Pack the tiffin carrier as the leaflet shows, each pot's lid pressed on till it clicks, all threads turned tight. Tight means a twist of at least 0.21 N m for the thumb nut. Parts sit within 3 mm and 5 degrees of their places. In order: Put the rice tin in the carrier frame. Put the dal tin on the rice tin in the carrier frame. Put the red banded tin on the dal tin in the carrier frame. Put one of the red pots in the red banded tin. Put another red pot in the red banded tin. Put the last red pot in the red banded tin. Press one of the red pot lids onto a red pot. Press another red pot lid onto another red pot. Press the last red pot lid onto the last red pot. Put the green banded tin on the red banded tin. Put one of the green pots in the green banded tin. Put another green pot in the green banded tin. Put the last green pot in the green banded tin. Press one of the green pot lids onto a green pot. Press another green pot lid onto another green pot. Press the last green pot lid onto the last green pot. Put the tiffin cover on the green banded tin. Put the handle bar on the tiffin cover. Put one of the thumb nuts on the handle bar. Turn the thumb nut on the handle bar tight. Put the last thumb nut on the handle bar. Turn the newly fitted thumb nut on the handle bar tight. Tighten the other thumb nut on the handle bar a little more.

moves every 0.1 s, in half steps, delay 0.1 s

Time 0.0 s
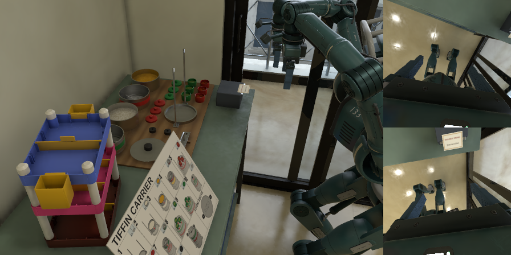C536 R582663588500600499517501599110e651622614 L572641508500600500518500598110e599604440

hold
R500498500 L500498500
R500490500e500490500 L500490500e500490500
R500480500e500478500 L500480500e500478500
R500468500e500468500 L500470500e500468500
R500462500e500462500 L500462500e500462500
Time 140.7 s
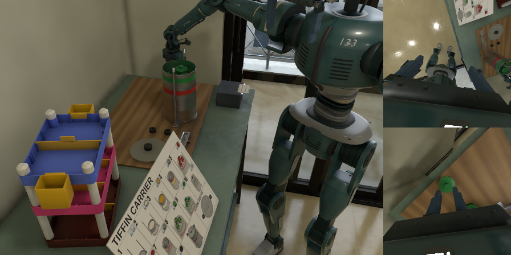C536 R475710644506600506574500433028e526609617 L554582458500600500435500576110e624544436

hold
R500524500
R499548503
R496554502
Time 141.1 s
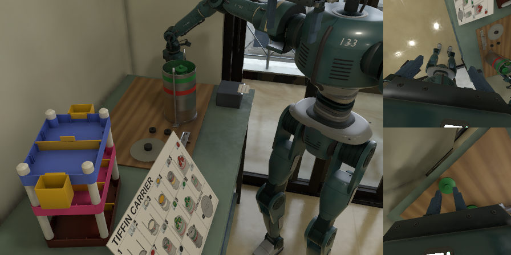C536 R475713644506600506574500433028e526610616 L555582458500600500435500576110e624544436

R496540502503500501500
R498522501
hold
hold
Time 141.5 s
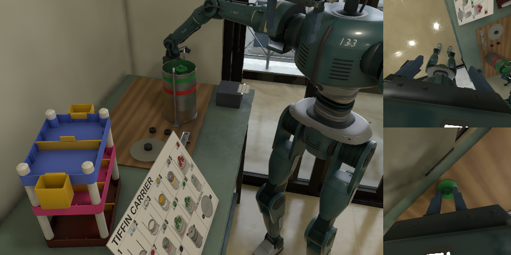C536 R474720644506600507574500433028e520616612 L554582458500600500435500576110e624544436

hold
R500500500500500500472
hold
hold
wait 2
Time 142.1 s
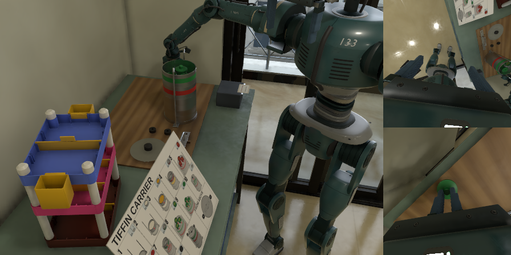C536 R474720644506600507574501433015e520616611 L554582458500600500435500576110e624544436

hold
R502496499
R504476498
R505452493497500499500
R512428480
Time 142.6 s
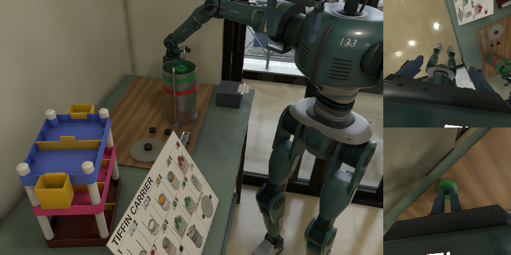C536 R475718644506600507574501433014e521614613 L554582458500600500435500576110e624544436

R520414465
R524406451
R528408442
R530414437e563440517
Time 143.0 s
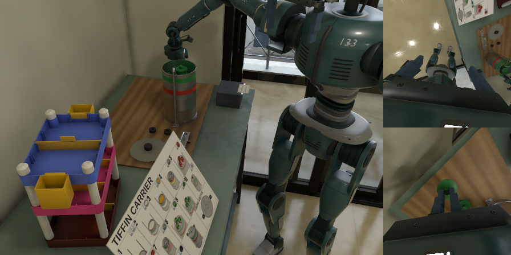C536 R478701638505600507575500433014e534601621 L554582458500600500435500576110e624544436

R534418435e560446511
R538418435497502499500e557448506
R543420435e557448502
R544420434e555452498
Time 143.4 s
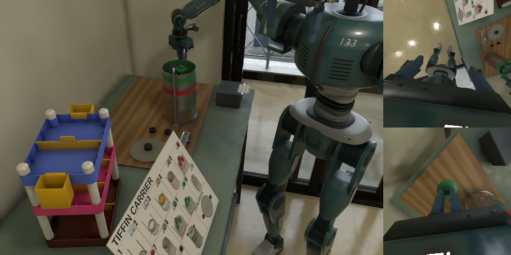C536 R485683625505600507575501433014e547589623 L554582458500600500435500576110e624545436

R546422433e554454494
R545424431e551460494
R543428428
R531436416
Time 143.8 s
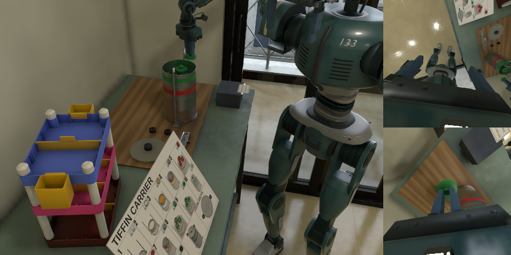C536 R494666612505600507575501433014e559579622 L554582458500600500435500576110e624545436

R515450404
R494468395
R478486394
R465502394497500499500
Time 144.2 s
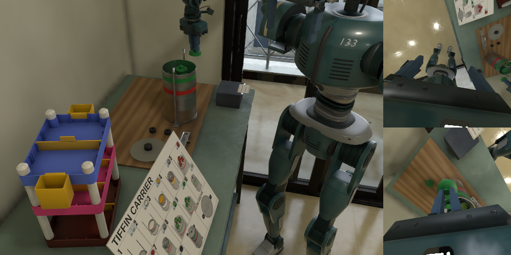C536 R498654593505600507575501433014e559575620 L555582458500600499435500576110e624544436

R458512402
R461516421
R470516443
R483508468
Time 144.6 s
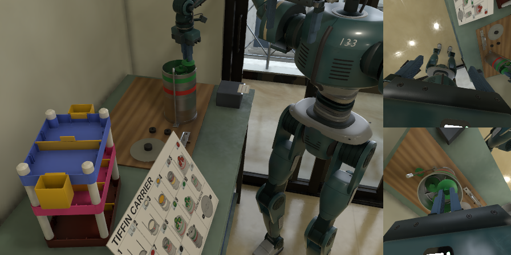C536 R491656573506600507575500433014e542580617 L554582458500600499435500576110e624544436

hold
R500500500
hold
hold
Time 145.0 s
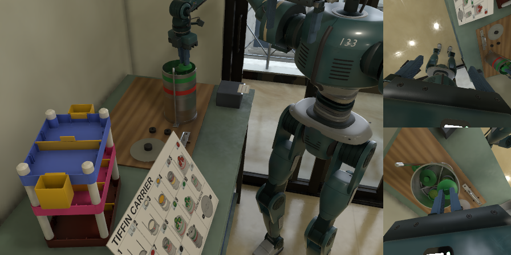C536 R489657569506600506574500433014e538582617 L554582458500600500435500576110e624544436

hold
R496516497511500490500
R493532495520500483500
R492540493525500478500
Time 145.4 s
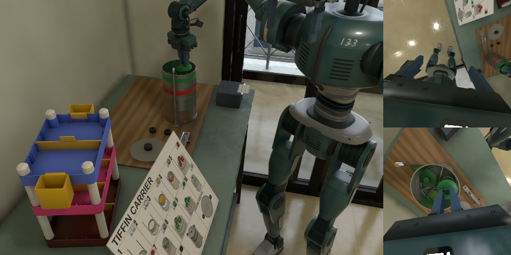C536 R488659569510599511575500433014e535583616 L555582458500600500435500576110e624544436

R495534496523500479500
R501526497516500487500
R502516499
R501510502
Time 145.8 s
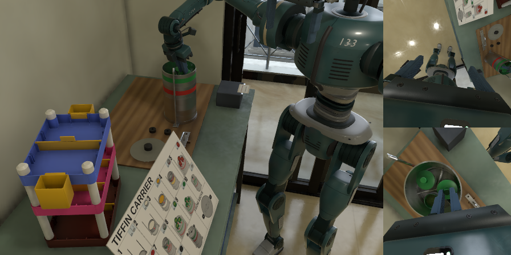C536 R487665568522595524574500433014e523595612 L554582458500600500435500576110e624544436

R501506502500500500500
R502502504
R505502504
R505502504496500505500
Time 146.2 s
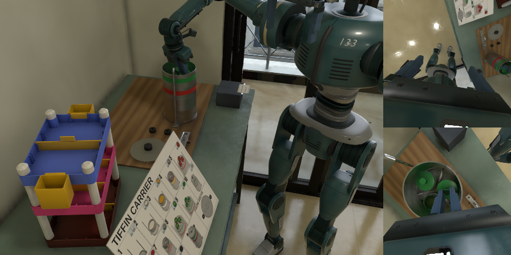C536 R488667569522595524574500433014e523596612 L554582458500600500435500576110e624544436

R505502504490500507500
R504502507484500513500
R505504504482500516500
R505504504482500516500
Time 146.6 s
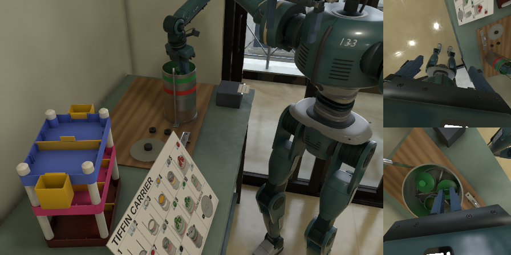C536 R489667570515597517574500433014e527589613 L554582458500600500435500576110e624544436

R504504503485500515500
R500502500489500510500
R495504496494500505500
R495512496
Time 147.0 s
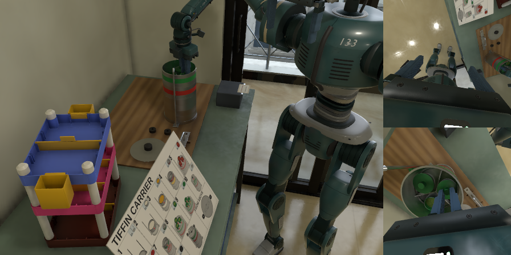C536 R489668570506600507574500433014e534583615 L554582458500600500435500576110e624544436

R499522498
R499526498
R499526498
R499516498
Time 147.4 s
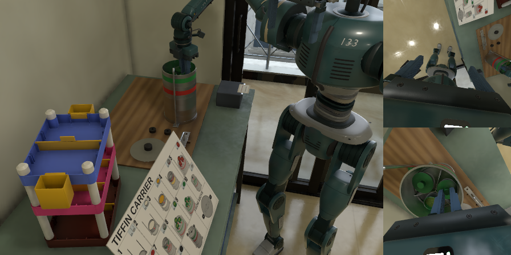C536 R489668570505600507574501433014e534583615 L555582458500600500435500576110e624544436

R499506498
R499504498
hold
hold
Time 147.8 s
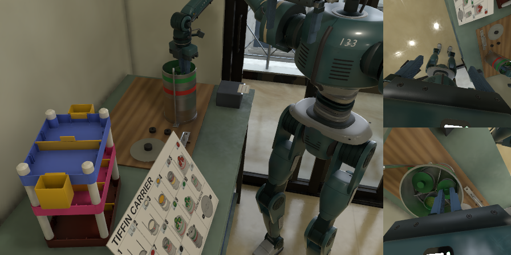C536 R489668570506600506574500433014e534583615 L554582458500600500435500576110e624545436

R500500500
hold
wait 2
R500500500500500500514
hold
